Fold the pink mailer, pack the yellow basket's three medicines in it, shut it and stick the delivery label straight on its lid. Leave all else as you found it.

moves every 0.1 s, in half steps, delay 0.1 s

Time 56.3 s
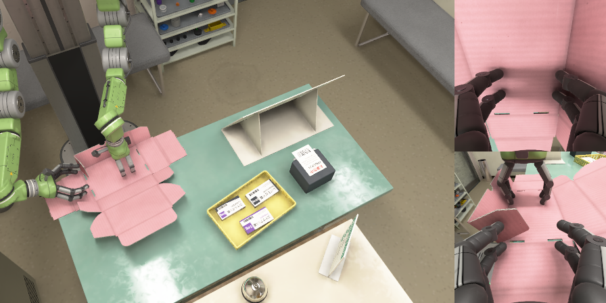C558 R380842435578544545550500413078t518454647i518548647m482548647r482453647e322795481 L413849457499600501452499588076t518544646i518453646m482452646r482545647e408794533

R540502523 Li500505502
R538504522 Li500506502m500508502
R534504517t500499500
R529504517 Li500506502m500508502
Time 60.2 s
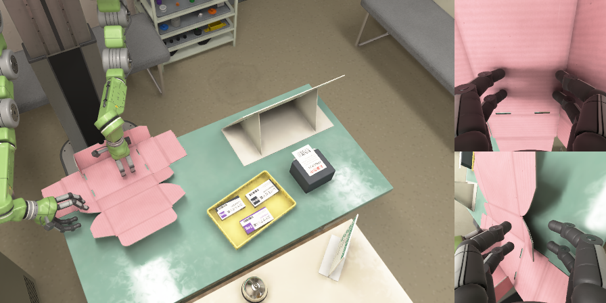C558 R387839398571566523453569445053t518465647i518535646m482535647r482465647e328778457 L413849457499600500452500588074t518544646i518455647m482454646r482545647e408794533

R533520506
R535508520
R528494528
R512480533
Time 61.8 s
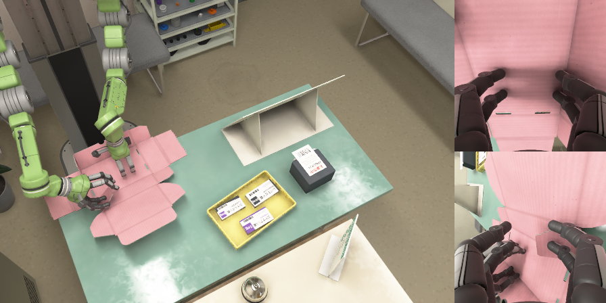C558 R410834417571567522452568445053t518465647i518535646m482535647r482465647e335782473 L413849457499600500452499588073t518544646i518455646m482455646r482545647e408794533

R521520504m500499500 Lr500499500
R511510501 Li500508501
R504504502
Rm500501500
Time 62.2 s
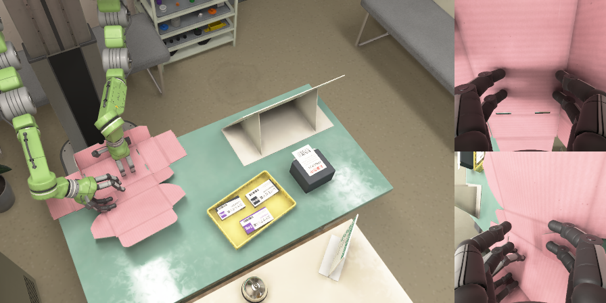C558 R413837418571567522452569445053t518465647i518535646m482533646r482465647e336783473 L413849457499600500452499588074t518544646i518455646m482455646r482545647e408794533

hold
R496494500t500496500i500504500m500506500r500496500
R484482501t500490500i500510500m500513500r500490500 Li500509501m500515501
R473470500m500515500e487502509 Le502500492
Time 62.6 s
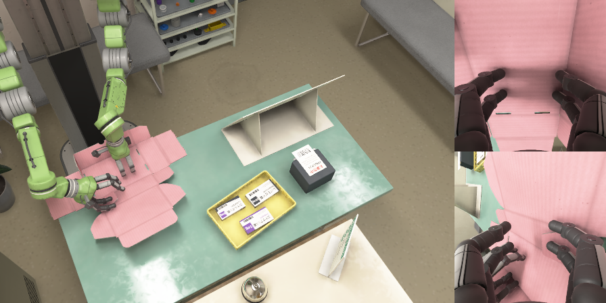C558 R412835418571567522452569445061t518461647i518538646m482537646r482462647e335783474 L413849457499600500452500588074t518544646i518455647m482455646r482545647e408794533

R466466501m500514500
R462464501m500510499
R457458501500498500500 L493532523512504506500
R453458503496490500500m500498500 L489532530512506506500
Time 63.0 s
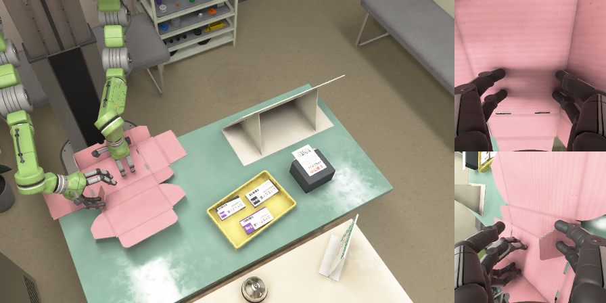C558 R404828418571567521452568445073t518455647i518544646m482551646r482456647e332782476 L413849457499600500453500588074t518544646i518455647m482454647r482545647e407794533

R460468509487472503500m500494501 L487532534512508506500
R469480513479458505500 L487532534512508506500i500509500m500515500
R477488515474452507500m500496500 L488530532512506506500
R480494517472450506500m500498500 L490524529512506506500
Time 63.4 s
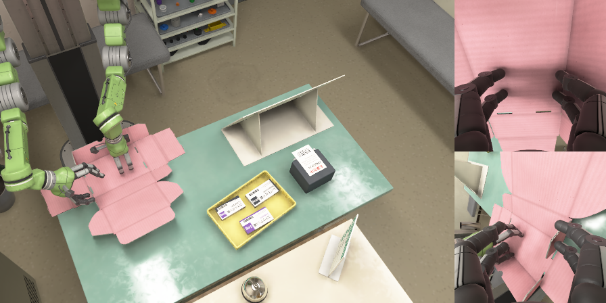C558 R396823420563572529466558426073t518455647i518544646m482546647r482456647e331779475 L411849460499600500457500590073t518544646i518455647m482456646r482545647e407795537

R482494518472448506500 L496508521
R482494518473448504500 L500488513
R482492518473448504500 L509464505507498504500m500509500
R481492520472448506500 L518440496502496501500i500498500m500496500
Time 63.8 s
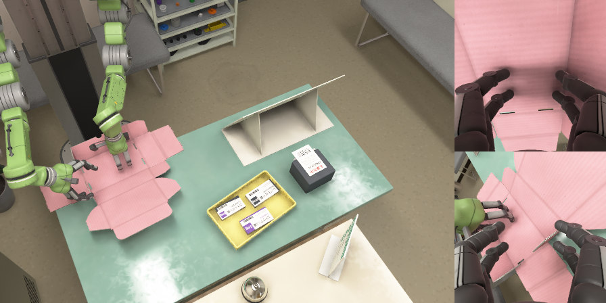C558 R392822423548581534496541409073t518455647i518544646m482545647r482456647e333777474 L411846462498600504458495591066t518544646i518463647m482468647r482545647e407793537

R480492521472450506500 L527426496498494499500i500493500m500489500
R478494520472450506500e508504511 L536424500493492505500m500488500
R480494521472450506500e507504513 L549432509484492519500i500495500
R481494520472450506500e507496517 L560448519479494532500e525494526
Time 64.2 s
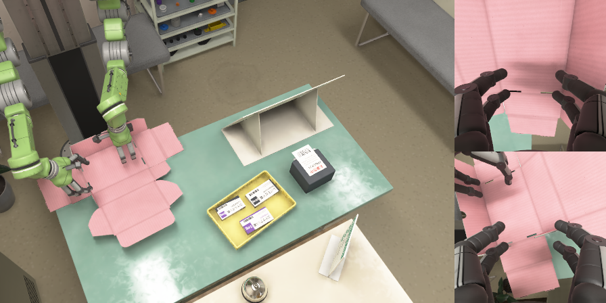C558 R387821427533589531529522407073t518455647i518544646m482545647r482456647e334777477 L418831462492600498453498588072t518545646i518457647m482457647r482545647e409787537

R483494520474450507500e502488523 L561470529476498542500m500498500e526506529
R482496522474450507500e501488530 L556486535475500548500e516510517
R485496526471450508500 L544494541475502550500e519504530
R493500535472460510500 L533500546475502550500
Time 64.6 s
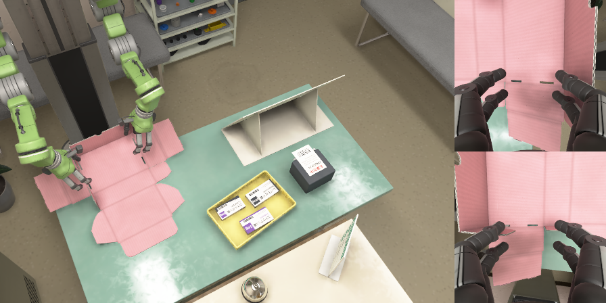C558 R383820431519596522560506421073t518455647i518544646m482545647r482456647e334776483 L429826468460590481453499589073t518544646i518456647m482456647r482545647e414788544

R514506548474484516500 L520506553476504551500
R532514557477508519500 L510510559476506551500
R544518559482524518500 L503516564477508549500
R545526552487530516500 L500518561476508546500
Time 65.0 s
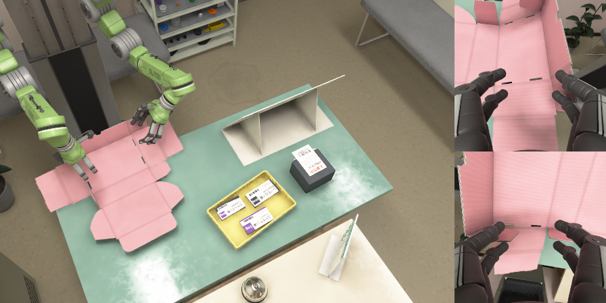C558 R388823441506600505560500420073t518455647i518544646m482545647r482455647e335780493 L431827480431565469458498591073t518544646i518456647m482456647r482544647e416787549

R537542541491526513500 L498516553479508541500
R526556529494518508500 L497510541485506533500
R514566516496510503500 L495504522493504519500
R503570508
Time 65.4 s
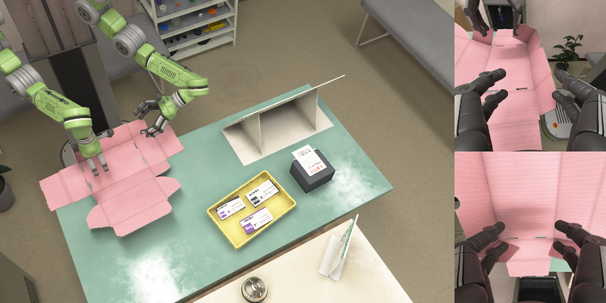C558 R394833447499600500548500412073t518455647i518544646m482545647r482456647e337784496 L431829488417543465461499592073t518544646i518456647m482456647r482544647e419784549

R499572506
R498564504
R498552504503500499500
R499540502
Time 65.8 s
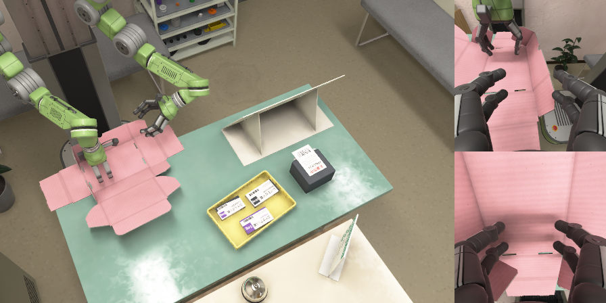C558 R394847448499600501548501412073t518455647i518544646m482545647r482456647e336789497 L431829488416543466462499592073t518544646i518456647m482456647r482544647e419783549

R500536500504500502500
R497530501
R495530504i500503501
Ri500504501m500503501
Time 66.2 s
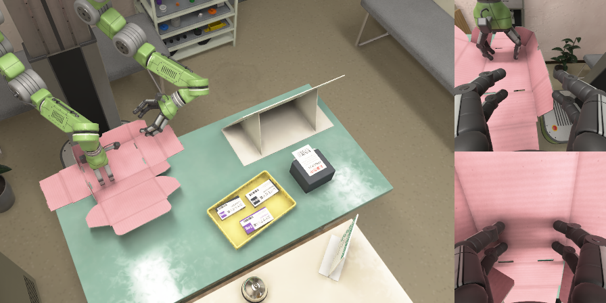C558 R395849447499600500548500412071t518455647i518542645m482543646r482454646e337790496 L430829489416543466462499592073t518544646i518456647m482456647r482544647e419783549

Ri500504502
Ri500505502m500504502
Ri500506502r500502501
Ri500507502m500505502
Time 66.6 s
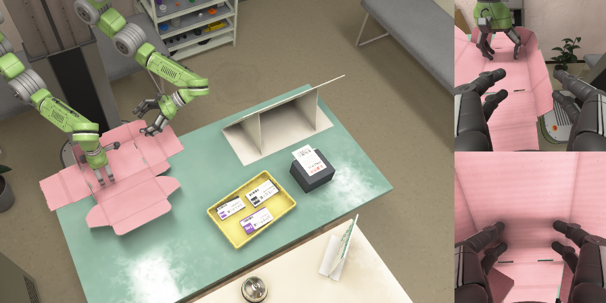C558 R395849447500600500548500412070t518455647i518541646m482542646r482454646e337790496 L430829489416543466462499592073t518544646i518456647m482456647r482544647e419784549

Ri500508502 L503502495
Rm500506501 L505504494
Ri500508501m500506501
Ri500509501m500506501
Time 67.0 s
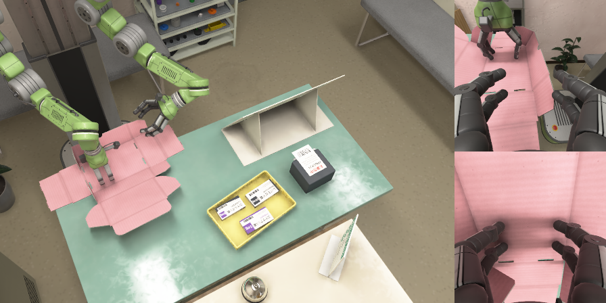C558 R395849447500600499548499412071t518455647i518542646m482543646r482455646e337790497 L431829488416543466462499592073t518544646i518456647m482456647r482544647e420784548

R495530504m500507501r500502502
Ri500510502
R498530499507500504500m500507501
R503530490507502504500i500510501m500507501
R506530485507504504500i500512501
R507532481505506503500
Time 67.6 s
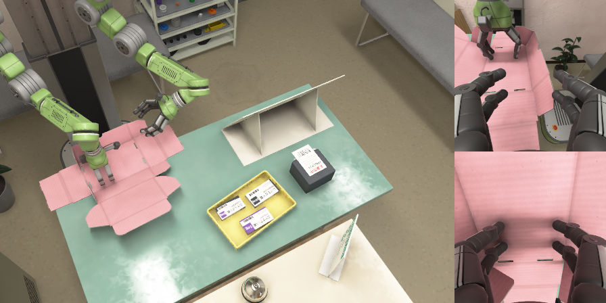C558 R396849446500600500547500412069t518455647i518540647m482544647r482453647e338789495 L431829489417543466462499592073t518544646i518456647m482456647r482544647e420784548

R506532483505506503500i500515501m500508501
Ri500516500m500509500r500505500
Ri500517500r500506500
Ri500518500
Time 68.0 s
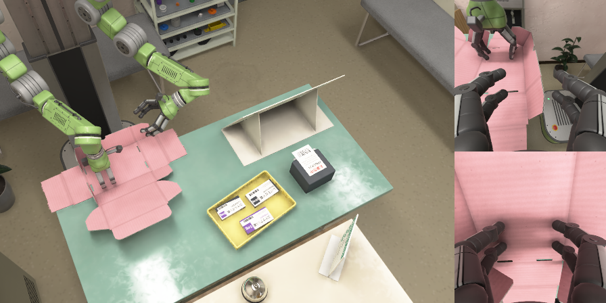C558 R398849444500600500545500411069t518455647i518541647m482543647r482453647e340789493 L431829489416543466462499592073t518544646i518456647m482456647r482544647e420784548

R495530497i500518500m500509500r500506500
R495530497i500519500m500509500r500506500 L504514493
Ri500519500r500507500 L505536494501500498500
Ri500518500m500508501 L506552492
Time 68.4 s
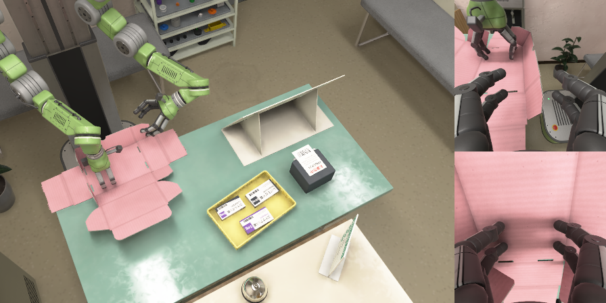C558 R398849444500600500545500411072t518455647i518543646m482545646r482455646e340789493 L431831489417543466462499592073t518544646i518456647m482456647r482544647e421786548

Ri500518500 L510558489
L512552481501500498500
Rm500505501r500504501 L514540473
Ri500511500r500503501 L516524465
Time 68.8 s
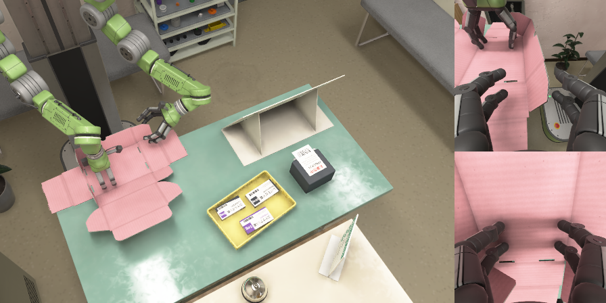C558 R398849444500600500545500411078t518455647i518549647m482547647r482456646e340789494 L433842486417544466462500593073t518544646i518456647m482456647r482544647e424792546

Ri500509500 L517504457
Ri500504500m500504501 L517490450500496500500
Ri500501500 L511488447500492500500t500500501
Ri500499500r500504501 L500490448501488498500
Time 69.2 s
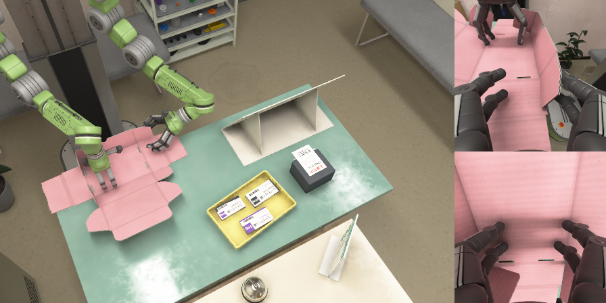C558 R398849444500600500545500411084t518455647i518555647m482546647r482455646e340789493 L436842478417544465461500592074t518546646i518456647m482456647r482544647e428793541

Ri500497500 L488492449501486498500t500498501
Ri500495500 L472496454500488500500t500497500
Ri500493500m500505501 L461498462500492500500t500496500
Ri500491501m500504501 L453500469500494500500t501496500
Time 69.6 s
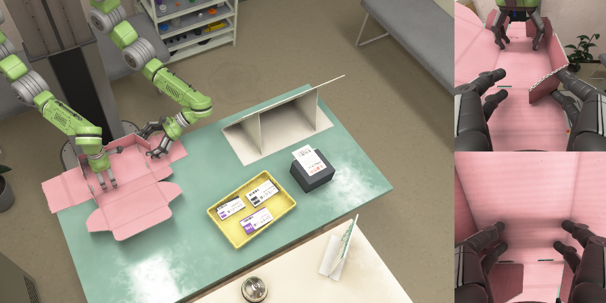C558 R398849443499600499545500410083t518455647i518554646m482546646r482455646e340789493 L434841469420544459455500589077t518548647i518456647m482456647r482545647e425794541

Rt500505499i500490501m500492500r500510500 L448502478t501496500
Rt500513499i500480500m500481498r500521498 L453504487
Rt500518498i500471498m500472496r500529496 L460506495
Rt500495501i500491501m500502501r500499501 L464506500
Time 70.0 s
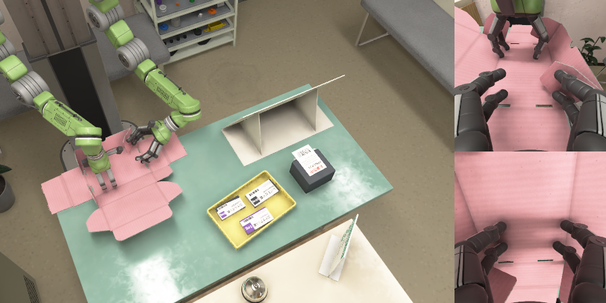C558 R398849443500600500544500410072t518463646i518552646m482538646r482460646e340789493 L424841465421544458453500588071t519543647i518456647m482456647r482544647e419796544

Rt500488501i500491501r500488502 L464506504t500502500r500501500
Rt500485501i500493502r500481502 L483500503r500502500
Rt500487500i500493501m500517501r500482501 L518494500
Ri500491501m500517501r500482501 L547490495r500503500
